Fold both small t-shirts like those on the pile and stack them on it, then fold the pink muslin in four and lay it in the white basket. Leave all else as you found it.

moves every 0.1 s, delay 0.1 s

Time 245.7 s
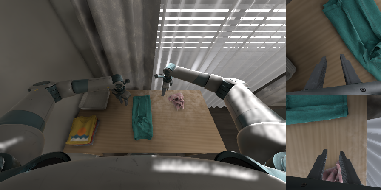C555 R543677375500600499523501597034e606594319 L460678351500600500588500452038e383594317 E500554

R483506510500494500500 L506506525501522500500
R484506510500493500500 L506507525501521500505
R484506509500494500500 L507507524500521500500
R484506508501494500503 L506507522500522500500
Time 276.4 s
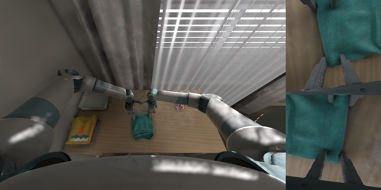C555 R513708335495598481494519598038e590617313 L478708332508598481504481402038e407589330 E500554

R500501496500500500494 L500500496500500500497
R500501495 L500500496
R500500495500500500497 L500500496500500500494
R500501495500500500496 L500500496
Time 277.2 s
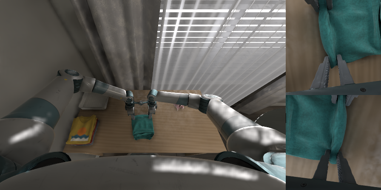C555 R513709332495598481494519598018e591618312 L478708330508598482503481402016e407589330 E500554

R501501495501500500493 L500500495500500500497
R501501495 L500500495500500500495
R501502495500499500495 L500500495500500500493
R501501495 L500501495
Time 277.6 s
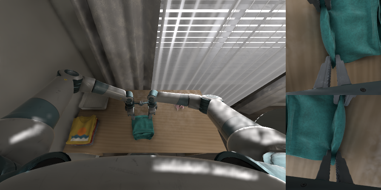C555 R513708332495598481494519598013e591618312 L478708329508598481504481402013e407589330 E500554

R501501495500500500495 L500501495500500501495
R501501496500500500495 L500501496500500501495
R501502497
hold
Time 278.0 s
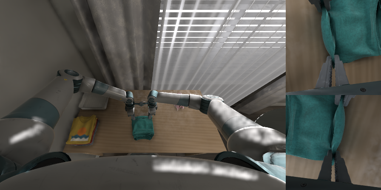C555 R513708331495598481494519598008e592618311 L478707328508598481504481402008e407589330 E500554

hold
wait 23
R501495497501500500500 L499495498501500500500
R501487495502500500500 L499487496502500500500
R501475493503500500500 L499476495503500500500
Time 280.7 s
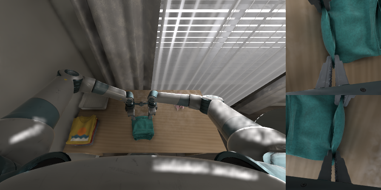C555 R513708330494598481493519598008e592618311 L478707328508598482504481402008e407589330 E500554

R500465492504500500500 L499467493504499500500
R501459492505501500500 L500461493505499501500
R501457492505501500500 L500459492505499501500
R500457493505501501500 L500459492505500501500e492472505
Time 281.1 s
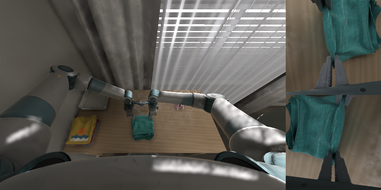C555 R513698328494599486494514599008e596614312 L478697326508599486504486401008e403583331 E500554

R500458493505500501500 L500459493505500500500
R500458494505500501500 L500458494506500500500
R501458495505500501500 L501457495506500500500
R501457497504502501500 L501457498505501501500
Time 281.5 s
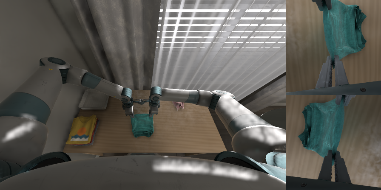C555 R513683326493599493494507600008e601609313 L478683324508599493505493400008e399573332 E500554

R501457499504504501500 L502457502503503501500e501468505
R502458502503505501500 L502458506502504502500
R503459503502505501500 L503459509502505502500
R504461505501506502500 L504462511502506502500
